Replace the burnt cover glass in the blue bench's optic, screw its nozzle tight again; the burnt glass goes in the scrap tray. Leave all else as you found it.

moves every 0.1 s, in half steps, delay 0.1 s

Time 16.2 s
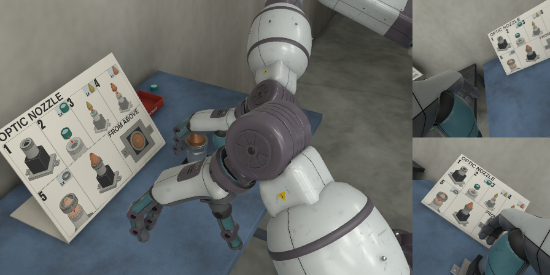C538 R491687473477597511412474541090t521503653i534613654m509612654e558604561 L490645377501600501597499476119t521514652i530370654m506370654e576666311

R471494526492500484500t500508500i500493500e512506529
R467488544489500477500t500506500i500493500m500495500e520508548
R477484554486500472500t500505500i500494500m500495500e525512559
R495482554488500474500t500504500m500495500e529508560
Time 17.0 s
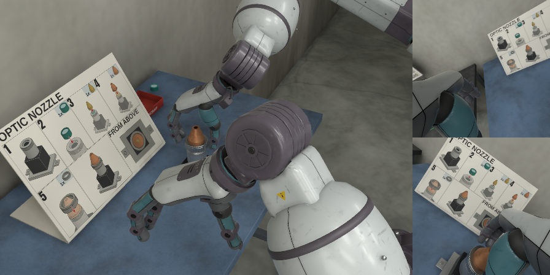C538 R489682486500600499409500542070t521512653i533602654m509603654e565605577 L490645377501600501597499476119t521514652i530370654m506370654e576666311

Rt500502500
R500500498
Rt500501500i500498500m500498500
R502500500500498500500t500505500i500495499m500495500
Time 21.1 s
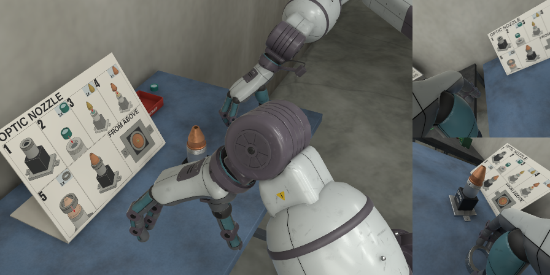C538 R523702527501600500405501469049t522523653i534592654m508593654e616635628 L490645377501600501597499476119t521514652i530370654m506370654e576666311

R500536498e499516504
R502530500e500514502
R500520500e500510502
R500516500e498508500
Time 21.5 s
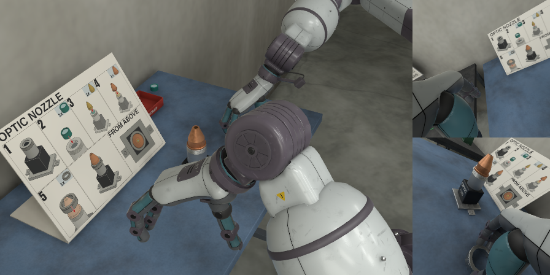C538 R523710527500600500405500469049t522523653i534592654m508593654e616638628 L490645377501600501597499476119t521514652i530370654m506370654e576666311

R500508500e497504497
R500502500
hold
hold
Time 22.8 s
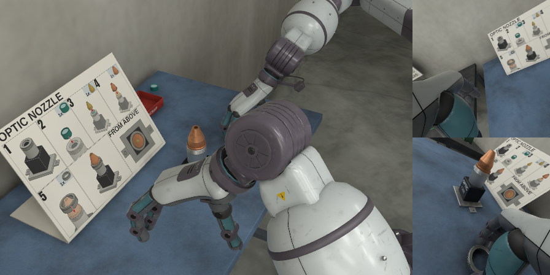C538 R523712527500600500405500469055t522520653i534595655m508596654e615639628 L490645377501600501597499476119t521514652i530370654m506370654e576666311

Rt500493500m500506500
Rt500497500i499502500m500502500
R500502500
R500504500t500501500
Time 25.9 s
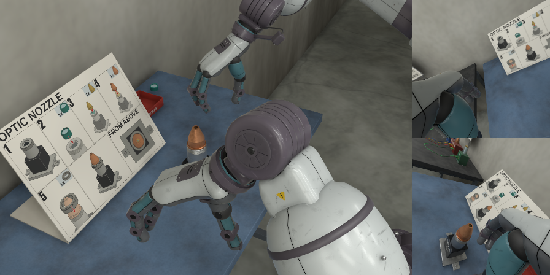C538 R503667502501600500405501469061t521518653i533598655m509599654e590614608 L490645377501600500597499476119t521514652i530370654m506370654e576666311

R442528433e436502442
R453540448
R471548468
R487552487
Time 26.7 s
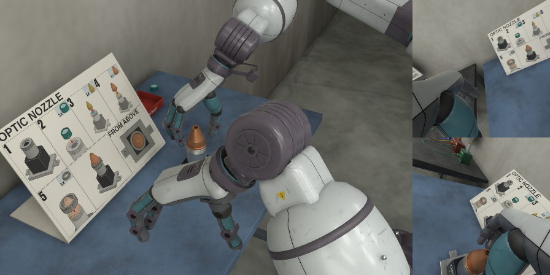C538 R489680486501600500405501469061t521518653i533598655m509599654e574619595 L490645377501600500597499476119t521514652i530370654m506370654e576666311

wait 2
Rt500501500i500498500m500499500
Rt500505500i500495500m500495500
Rt500508500i500492500m500492500
Rt500510500i500490500m500490500
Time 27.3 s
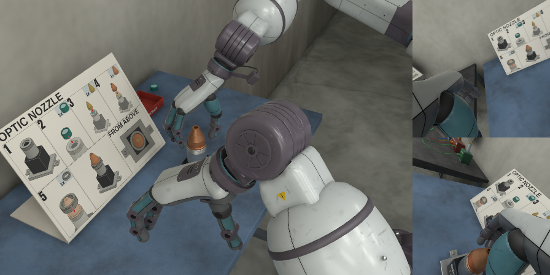C538 R489681486500600500405500469057t521519653i533596655m509597654e573619595 L490645377501600501597499476119t521514652i530370654m506370654e576666311

Rt500511500i500489500m500489500
Rt500510500i500495500m500494500
Rt500499500i501500500m500499500
Rt500503498i500498499m500498499
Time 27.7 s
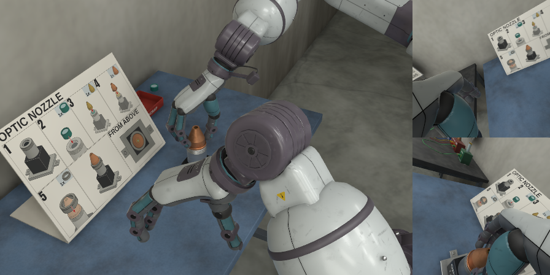C538 R489681486500600500405500469037t522529654i534586655m509587655e574619595 L490645377501600501597499476119t521514652i530370654m506370654e576666311

Rt501509497i499494498m499495498
Rt501515497i499492499m499493498
R500498500i499493499
R500488500m500493498
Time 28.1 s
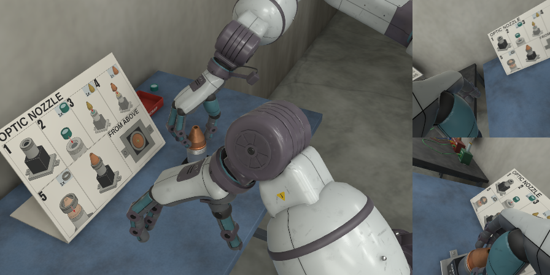C538 R489681486500600500405500469034t522530653i534585655m509585654e574619595 L490645377501600501597499476119t521514652i530370654m506370654e576666311

R500474500t501514497i499492498e503484497
R500456500e505474495
R501446494e504472493
R502440476e496470483
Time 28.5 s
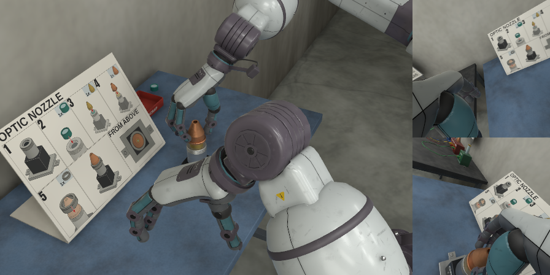C538 R489675486500600500405500469034t522530653i534584654m509585654e574617594 L490645377501600501597499476119t521514652i530370654m506370654e576666311

R503444453e484466465
R503456425e471464448
R506472405e460468433
R507494393e452478423
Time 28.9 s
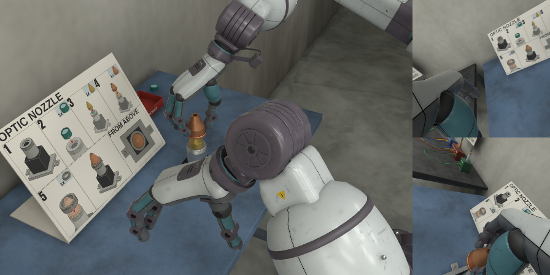C538 R490666476501600500405500469034t522530653i534584654m509585654e571611588 L490645377501600500597499476119t521514652i530370654m506370654e576666311

R508512395e452490423
R508544407e455508432
R505566427500500502500e460520443
R504582450e466534461
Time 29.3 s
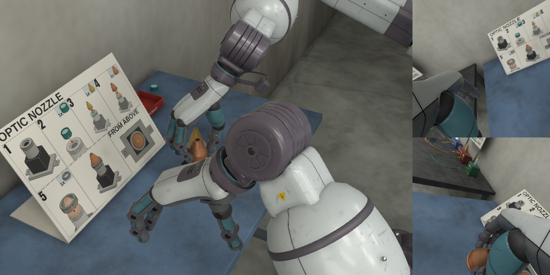C538 R492672454501600500405501469034t522530653i534584654m509585654e560609571 L490645377501600500597499476119t521514652i530370654m506370654e576666311

R503584468e474538478
R502584484e479542485
R502578492e483542492
R501574496e486542497
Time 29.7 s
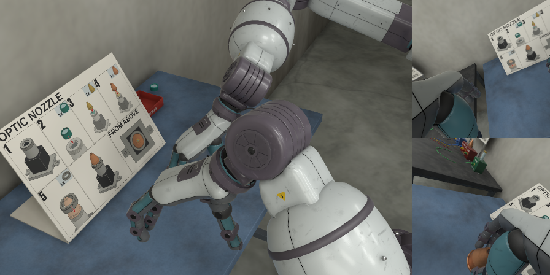C538 R492689450500600500405500469034t522530653i534584654m509585654e556617567 L490645377501600500597499476119t521514652i530370654m506370654e576666311

R500566500e490536500
R502562500e490532498
R502552500e494528501
R502548500e493526496
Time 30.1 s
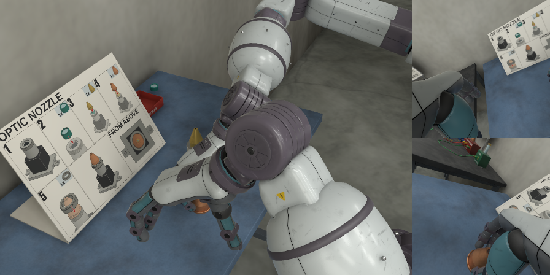C538 R492702449500600500405500469034t522530653i534584654m509585654e554624566 L490645377501600501597499476119t521514652i530370654m506370654e576666311

R500542502
R500534500
R500526500
R500520500
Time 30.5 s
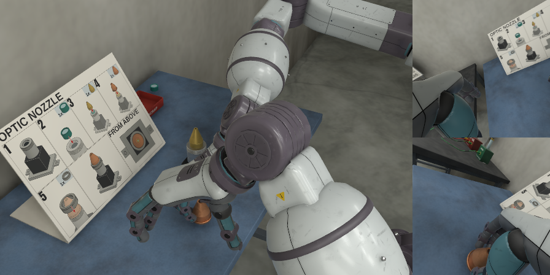C538 R492708450500600500405500469034t522530653i534584654m509585654e553628566 L490645377501600501597499476119t521514652i530370654m506370654e576666311

R500516500
hold
hold
hold
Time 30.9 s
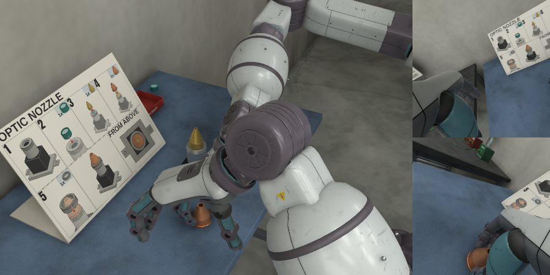C538 R492711450500600500405500469036t521529653i534585655m509586654e552630566 L490645377501600501597499476119t521514652i530370654m506370654e576666311

R500500500t500507499i499496499m500497499
Rt500499500i500499500m500499500
Ri500501500m500501500
hold
Rt501500500i500501500m500501500
Rt500499500i500501500m500501500
R500488500t500496500i500505500m500505500
R500474500t500496500
R500454500t500498500m500503500e506466499
R502442500
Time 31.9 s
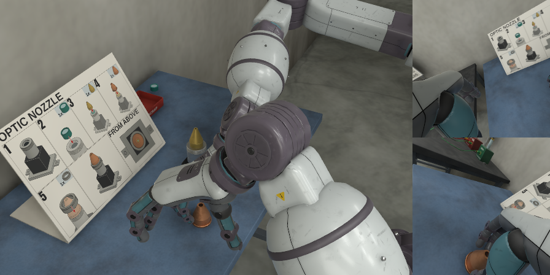C538 R492708450500600500405500469046t521525653i534590655m509591654e553629566 L490645377501600501597499476119t521514652i530370654m506370654e576666311

R500426500
R500416500e513456505
R499400506e518444504
R499390514e522440509
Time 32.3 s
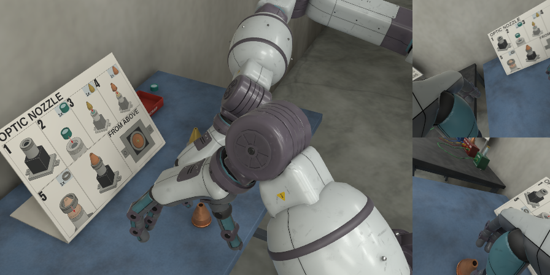C538 R492693450500600500405499469046t521525653i534591655m509591654e555621567 L490645377501600501597499476119t521514652i530370654m506370654e576666311

R497390530e529446523
R497398549e536454537
R495424575e542476557
R491448597e549488571
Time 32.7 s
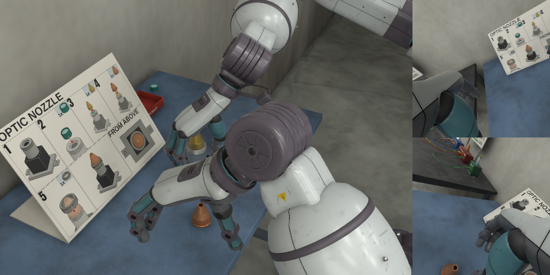C538 R492672457499600500405499469046t521525653i534591655m509591654e560610572 L490645377501600501597499476119t521514652i530370654m506370654e576666311

R490480611e551506580
R493502609e549516577
R494528595e540530567
R494542577e531532552
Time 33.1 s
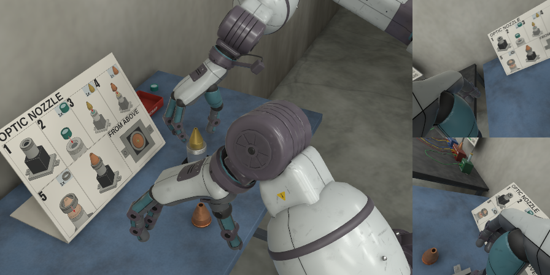C538 R490669480499600500405499469046t521525653i534591655m509591654e572612590 L490645377501600501597500476119t521514652i530370654m506370654e576666311

R497554547e516534535
R499556522e504530517
R499548504e497522505
R500536502e496516501
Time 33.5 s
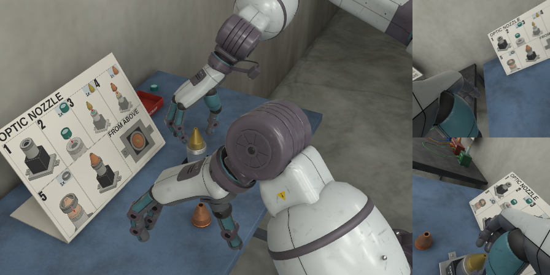C538 R489680486500600500405500469046t521525653i534591655m509591654e574618595 L490645377501600501597499476119t521514652i530370654m506370654e576666311

R500520500e498510501
Re498504500
R500500500
hold
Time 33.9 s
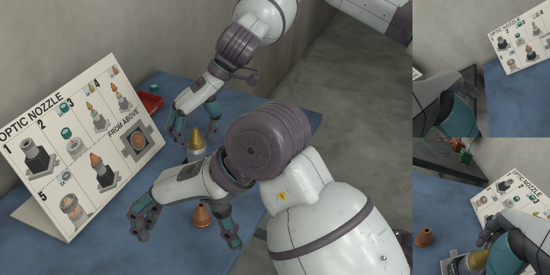C538 R489682487500600500405500469046t521525653i534591655m509591654e574619595 L490645377501600501597499476119t521514652i530370654m506370654e576666311

hold
hold
Rt500502500i500498500m500498500
Rt500506500i500495500m500495500
Rt500509500i500492500m500492500
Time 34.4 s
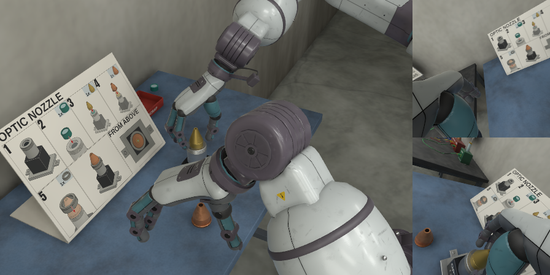C538 R489682487500600500405500469044t521526653i534590655m509590654e574619595 L490645377501600501597499476119t521514652i530370654m506370654e576666311

Rt500511500i500490500m500490500
Rt500503500i500495500m500495500
Rt500498500m501500500
Rt500505499i499498499m500498499
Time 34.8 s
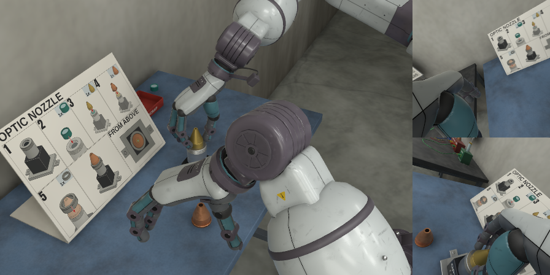C538 R489682487500600500405500469030t521532653i534582655m509583655e574619595 L490645377501600501597499476119t521514652i530370654m506370654e576666311

Rt501512497i499495498m500495498
R500498500t501516496i499493498m499493497
R500488500
R500474502i499492499m500493498
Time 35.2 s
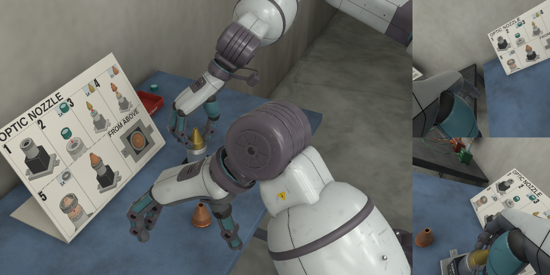C538 R489682487500600500405500469027t521535653i534581654m509582654e574619595 L490645377501600501597499476119t521514652i530370654m506370654e576666311

R503460513i499492498m500493498
R505456530e526476519
R512462554
R517476576
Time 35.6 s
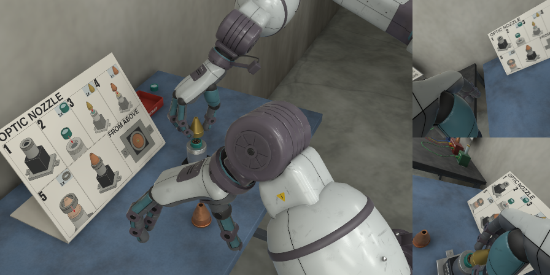C538 R490674492500600500405500469026t521534653i534581654m509581654e578615598 L490645377501600501597499476119t521514652i530370654m506370654e576666311

R521494595
R521512602e565524563
R518540590e559526555
R516562572
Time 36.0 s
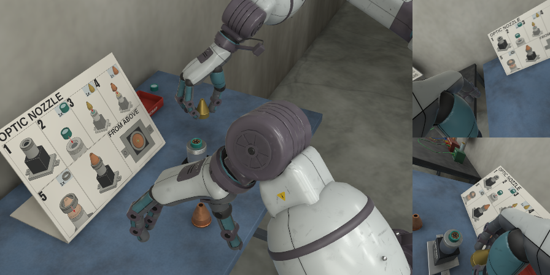C538 R494675509499600500405499469026t521534653i534581654m509581654e588619608 L490645377501600501597499476119t521514652i530370654m506370654e576666311

R509578547
R507584530
R503580515e505534512
R502574509e499528504
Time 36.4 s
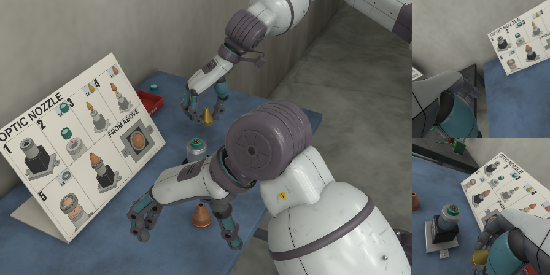C538 R496692518500600500405500469026t521534653i534581654m509581654e595628616 L490645377501600501597499476119t521514652i530370654m506370654e576666311

R501566504e496524501
R501560502
R500552500
R500548500
